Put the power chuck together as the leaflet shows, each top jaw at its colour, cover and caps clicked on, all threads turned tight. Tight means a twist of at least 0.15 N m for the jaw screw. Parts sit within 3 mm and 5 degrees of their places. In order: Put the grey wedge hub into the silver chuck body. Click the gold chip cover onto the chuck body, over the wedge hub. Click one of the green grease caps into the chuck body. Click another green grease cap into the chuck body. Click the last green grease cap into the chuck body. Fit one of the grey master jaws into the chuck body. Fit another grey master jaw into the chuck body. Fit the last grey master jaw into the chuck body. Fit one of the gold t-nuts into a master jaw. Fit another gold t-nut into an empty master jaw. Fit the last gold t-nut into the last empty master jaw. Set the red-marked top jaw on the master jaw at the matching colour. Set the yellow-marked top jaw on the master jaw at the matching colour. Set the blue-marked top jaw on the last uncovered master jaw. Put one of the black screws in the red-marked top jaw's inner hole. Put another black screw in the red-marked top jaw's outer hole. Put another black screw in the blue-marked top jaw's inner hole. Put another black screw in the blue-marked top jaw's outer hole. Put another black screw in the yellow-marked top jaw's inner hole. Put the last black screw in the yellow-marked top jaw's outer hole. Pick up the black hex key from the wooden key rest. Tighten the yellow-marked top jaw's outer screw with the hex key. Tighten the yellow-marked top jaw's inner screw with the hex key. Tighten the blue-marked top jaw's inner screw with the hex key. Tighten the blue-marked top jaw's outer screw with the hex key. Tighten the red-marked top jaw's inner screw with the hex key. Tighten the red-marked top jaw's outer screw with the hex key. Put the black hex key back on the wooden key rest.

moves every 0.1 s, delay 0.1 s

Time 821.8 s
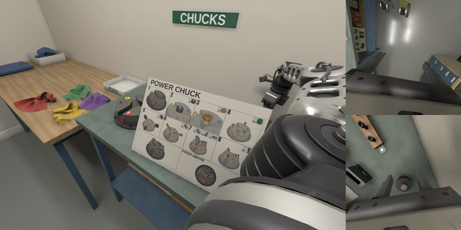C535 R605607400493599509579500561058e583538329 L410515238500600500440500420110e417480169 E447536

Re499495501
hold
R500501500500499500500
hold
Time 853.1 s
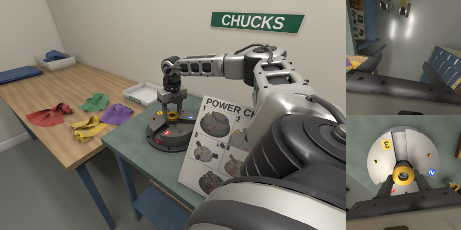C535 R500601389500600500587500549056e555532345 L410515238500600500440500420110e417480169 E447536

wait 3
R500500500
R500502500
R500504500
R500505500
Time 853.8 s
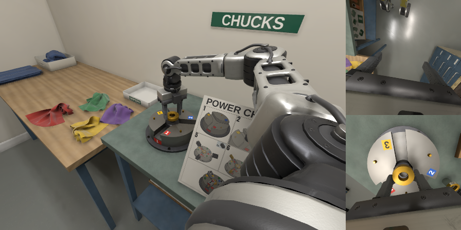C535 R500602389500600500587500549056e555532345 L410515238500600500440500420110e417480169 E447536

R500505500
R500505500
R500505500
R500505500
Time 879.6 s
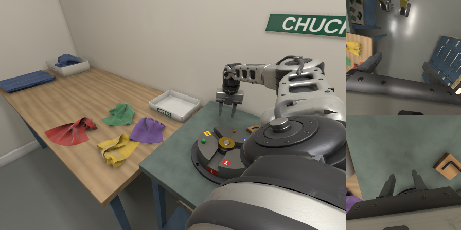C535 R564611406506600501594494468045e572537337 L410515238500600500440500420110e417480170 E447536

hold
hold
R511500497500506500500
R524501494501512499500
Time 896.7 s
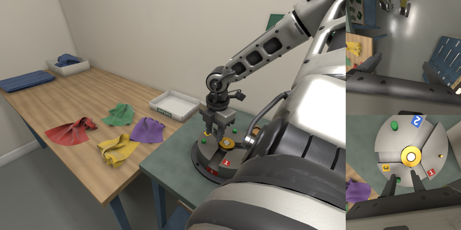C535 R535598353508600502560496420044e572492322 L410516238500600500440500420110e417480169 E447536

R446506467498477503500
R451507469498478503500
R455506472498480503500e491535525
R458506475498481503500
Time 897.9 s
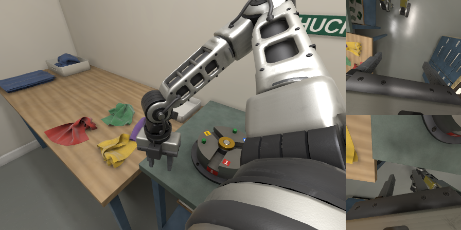C535 R491604326500600500597500478047e547506342 L410515238500600500440500420110e417480169 E447536

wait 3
B496500500
B489500500
B480500500
B473500500
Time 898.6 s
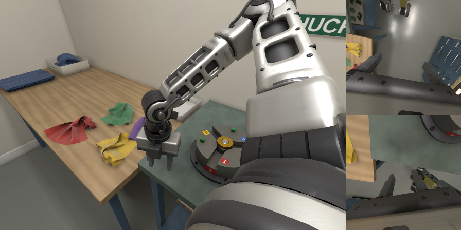C535 R492604326500600499597500478047e547506342 L410515238500600500440500420110e417480170 E447536

B466500500
B460500500
B453500500
B448500500
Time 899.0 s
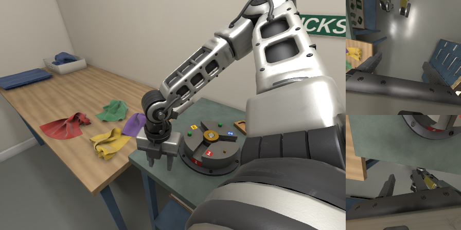C535 R492604326500600500597500478047e546506343 L410515238500600500440500420110e416480171 E447536

B443500500
B438500500
B434500500
B431500499
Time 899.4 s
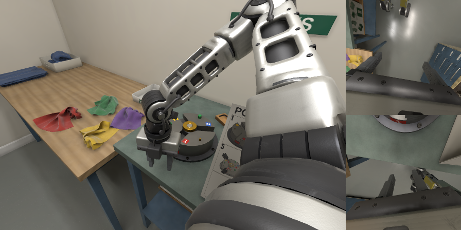C535 R492604326500600500597500478047e545506344 L410515238500600500440500420110e415480171 E447536

B429500499
B428500500
B428500500
B428500500
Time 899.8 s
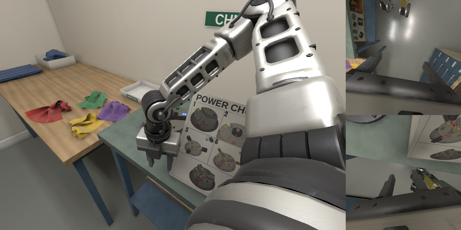C535 R491604326500600500597500478047e544506344 L410515238500600500440500420110e414480172 E447536

B429500500
B430500500
B433500500
B436500500
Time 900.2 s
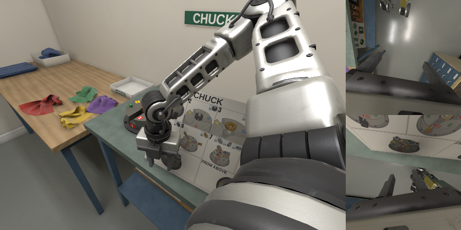C535 R491604326500600500597500478047e545506344 L410515238500600500440500420110e414480171 E447536

B440500500
B445500499
B451500499
B457500500
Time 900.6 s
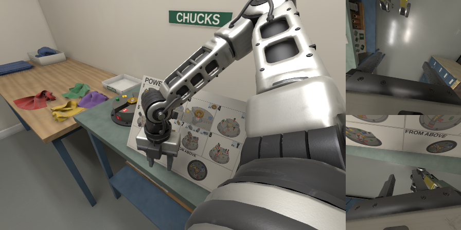C535 R491604327500600500597500478047e545506344 L410515238500600500440500420110e415480171 E447536

B463500500
B470500500
B477500500
B485500500
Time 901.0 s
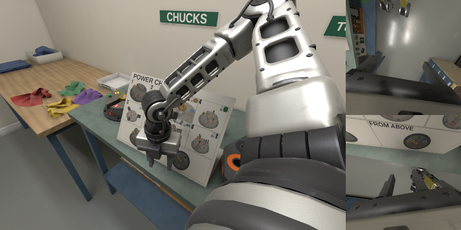C535 R491604327500600500597500478047e547506342 L410515238500600500440500420110e417480169 E447536

B492500500
B496500500
B493500500
B485500500
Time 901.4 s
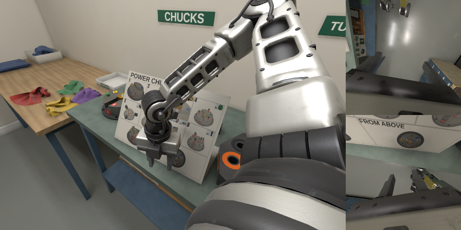C535 R492604326500600500597500478047e548506342 L410515238500600500440500420110e417480169 E447536

B476500500
B469500500
B462500500
B455500501
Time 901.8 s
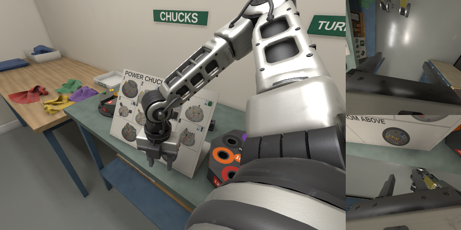C535 R492604326500600500597500478047e546506343 L410515238500600500440500420110e416480170 E447536

B449500501
B444500500
B440500500
B436500500
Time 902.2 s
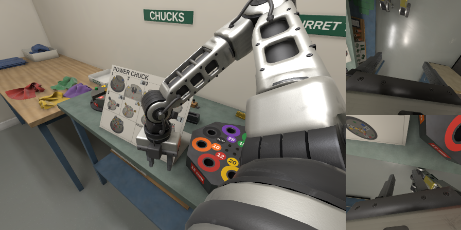C535 R492604326500600500597500478047e545506344 L410515238500600500440500420110e415480171 E447536

B433500500
B430500500
B428500500
B428500501
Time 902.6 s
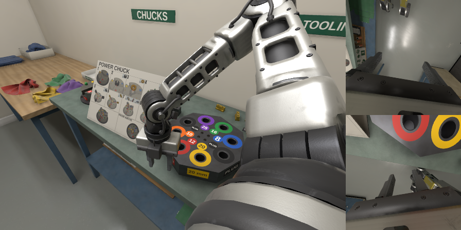C535 R492604326500600500597500478047e545506344 L410515238500600500440500420110e414480172 E447536

B428500501
B429500500
B431500500
B433500500
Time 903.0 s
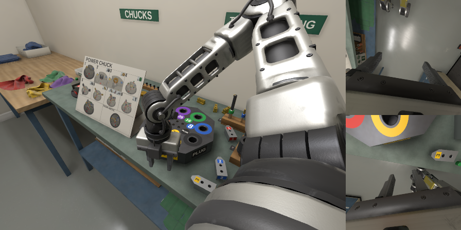C535 R491604327500600500597500478047e544506344 L410515238500600500440500420110e414480171 E447536

B436500500
B441500500
B446500501
B451500501
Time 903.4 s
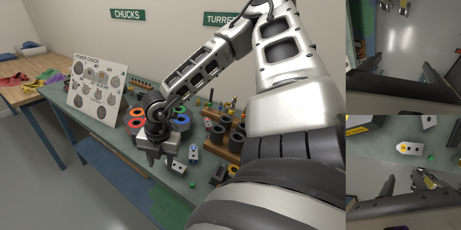C535 R491604327500600500597500478047e545506344 L410515238500600500440500420110e415480171 E447536

B457500500
B464500500
B471500500
B478500500
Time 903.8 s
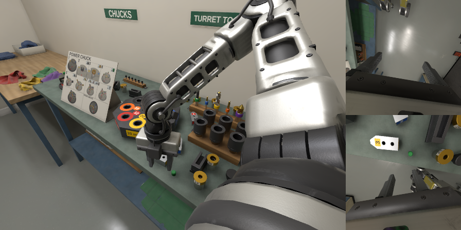C535 R491604327500600500597500478047e546506343 L410515238500600500440500420110e416480170 E447536

B486500500
B494500500
hold
hold
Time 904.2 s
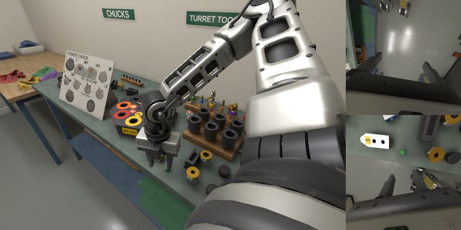C535 R491604327500600500597500478047e547506342 L410515238500600500440500420110e417480169 E447536

hold
hold
hold
hold
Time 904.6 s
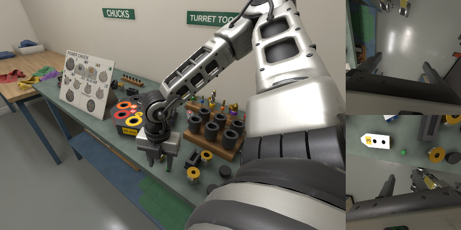C535 R491604327500600500597500478047e548506342 L410515238500600500440500420110e417480169 E447536

R502506506500495500500
R505512513500488500500
R509518520500482500500
R510521524500479500500
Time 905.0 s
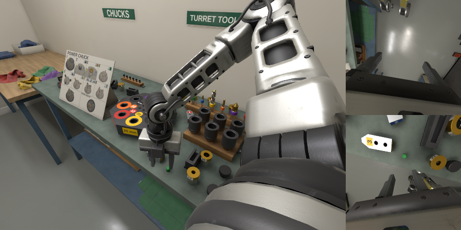C535 R493607330500600500599500489047e548508342 L410515238500600500440500420110e417480169 E447536

R509518521501481500500
R507513514501487500500
R504506507500493500500
hold
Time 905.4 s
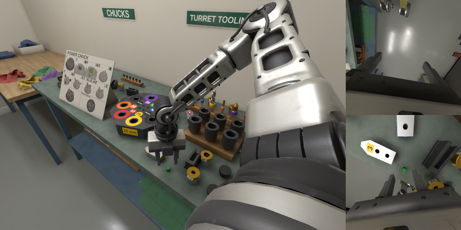C535 R496614338500600500599500513047e551512343 L410515238500600500440500420110e417480169 E447536

hold
hold
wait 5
R499500501
hold
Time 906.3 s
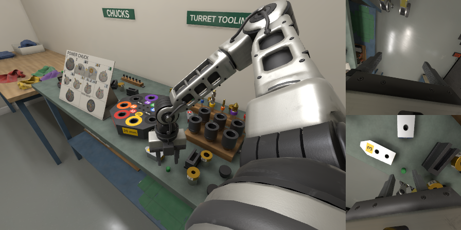C535 R496614338500600500599500514047e551512343 L410515238500600500440500420110e417480169 E447536

hold
hold
R500506499500500500491
R501513499500500500487
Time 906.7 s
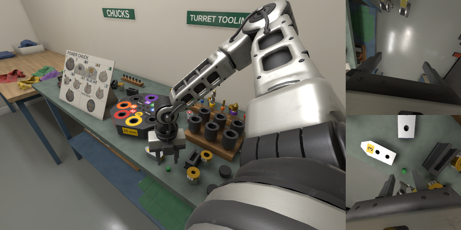C535 R496614338500600500599500514047e551512343 L410515238500600500440500420110e417480169 E447536

R500516499
R500516499
R500514500
R500511500
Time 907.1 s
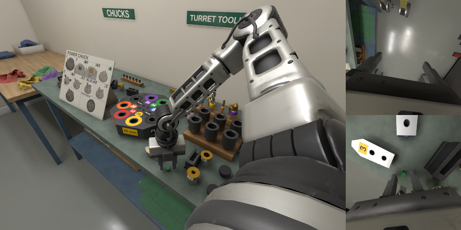C535 R496621338500600500599500514034e547514345 L410515238500600500440500420110e417480169 E447536

R500506500
hold
hold
R500500500500500500466
hold
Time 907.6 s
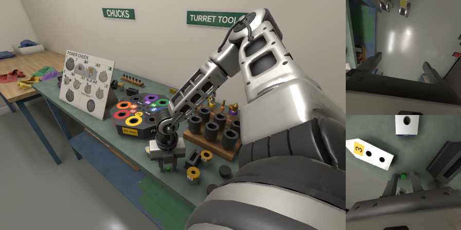C535 R496623338500600500599500514034e545516345 L410515238500600500440500420110e417480169 E447536

hold
hold
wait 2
R500490500
R497479500
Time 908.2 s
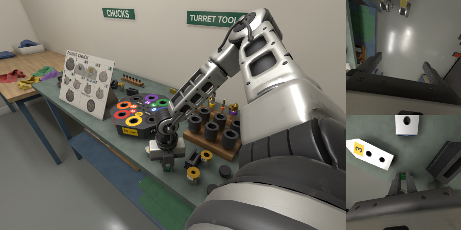C535 R496623338500600500599500514015e545516345 L410515238500600500440500420110e417480169 E447536

R483471502500499500500
R468468504500498500500
R460466504500497500500
R460467501500496500500
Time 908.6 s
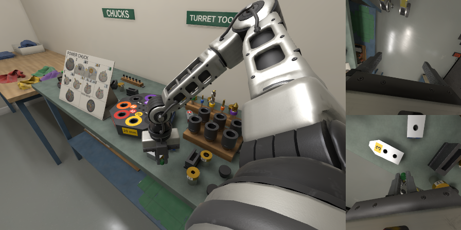C535 R487610339500600500599500516015e541508344 L410515238500600500440500420110e417480169 E447536

R469475500
R480484499500499500500
R491492500
hold
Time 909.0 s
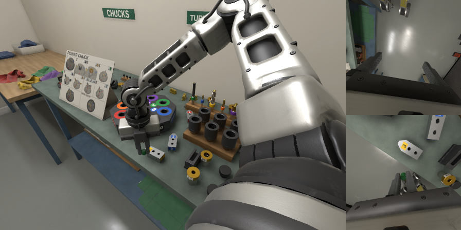C535 R476601339500600500598500519015e535504343 L410515238500600500440500420110e417480169 E447536

R500500500
hold
B501500500
B505500500
B513500500
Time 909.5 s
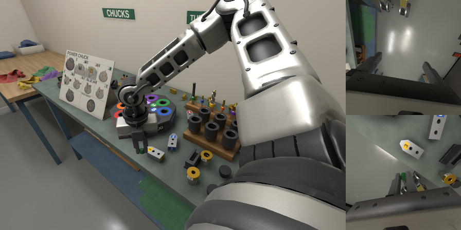C535 R475600339500600500598500519015e534504343 L410515238500600500440500420110e417480169 E447536

B524500499
B534500499
B542500499
B549500499
